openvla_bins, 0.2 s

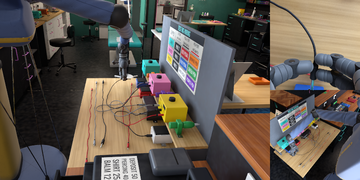R -88 -84 1668, -1 90 44, -18 -43 88, 3, tips 0 -15 159, 15 9 160, -15 13 161. Base. Camera 1501, 5 -90 -43

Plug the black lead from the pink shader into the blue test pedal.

142 146 139 128 129 128 0 128 128 128 128 128 128 128 128 128 128 128 128
